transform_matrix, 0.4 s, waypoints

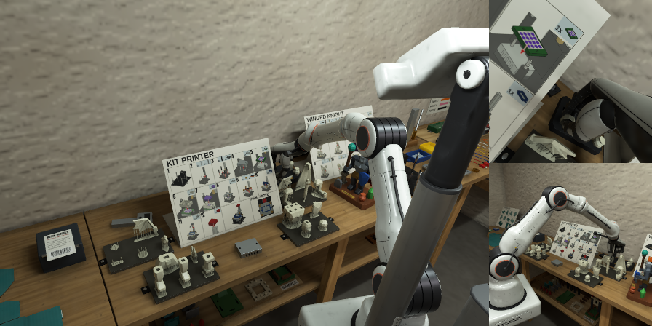R 804 59 64, 6 3 -100, 91 40 6, 6, tips 21 52 176, 33 80 178, 9 81 177, -14 61 79, -31 59 72. Base. Camera -382 518 853, 83 -22 -51, -22 -97 6
matrix: -0.403 0.913 0.056 0.804 0.915 0.402 0.031 0.059 0.006 0.064 -0.998 0.064; gripper: 0.006; thumb: 0.021 0.052 0.176; index: 0.033 0.080 0.178; middle: 0.009 0.081 0.177; ring: -0.014 0.061 0.079; little: -0.031 0.059 0.072
base: 0.000 0.000 0.000

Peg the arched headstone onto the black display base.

matrix: -0.368 0.928 0.056 0.803 0.930 0.367 0.030 0.057 0.007 0.064 -0.998 0.064; gripper: 0.000; thumb: 0.023 0.072 0.169; index: 0.031 0.069 0.174; middle: 0.008 0.071 0.173; ring: -0.015 0.061 0.079; little: -0.030 0.059 0.072
base: -0.001 0.000 0.000
